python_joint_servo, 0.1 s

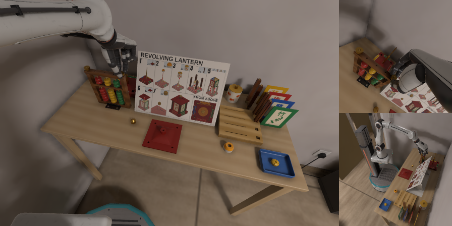R joints 10 8 96 -7 45 -19, 683 -80 226, 0 -1 -100, 100 -9 1, 14, tips 18 47 175, 34 80 177, 8 84 178, -14 61 79, -31 60 72. Torso joints 373. Camera 107 -292 622, 66 -1 -75, 2 -100 3
arm.servo_j([0.178, 0.134, 1.682, -0.128, 0.786, -0.334])
arm.gripper.move(0.014)
arm.move_thumb(0.018, 0.047, 0.175)
arm.move_index(0.034, 0.080, 0.177)
arm.move_middle(0.008, 0.084, 0.178)
arm.move_ring(-0.014, 0.061, 0.079)
arm.move_little(-0.031, 0.060, 0.072)
torso.move(0.373)

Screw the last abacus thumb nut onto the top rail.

arm.servo_j([0.178, 0.137, 1.678, -0.130, 0.789, -0.334])
arm.gripper.move(0.001)
arm.move_thumb(0.017, 0.046, 0.175)
arm.move_index(0.033, 0.081, 0.177)
arm.move_little(-0.030, 0.059, 0.072)
